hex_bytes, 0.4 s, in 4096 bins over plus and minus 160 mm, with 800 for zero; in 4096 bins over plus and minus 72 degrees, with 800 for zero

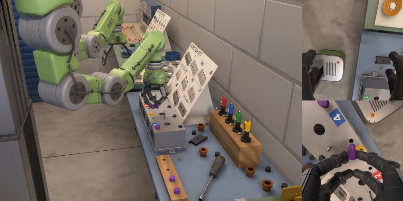R 8 546 1202, 0 100 1, -93 0 38, 13, tips 18 -14 146, 18 15 146, -18 7 143, -18 -7 143. L -177 482 1592, 0 100 0, 96 0 26, 126, tips 18 74 147, 18 -74 147, -18 -74 147, -18 74 147. Base. Camera 682, -1 41 91, 100 2 0

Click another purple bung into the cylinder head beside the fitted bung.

83578A7C78048009A7FFF800800800800800800800800800800800800800800800800800800000800800800800800800800800800800800800800800800
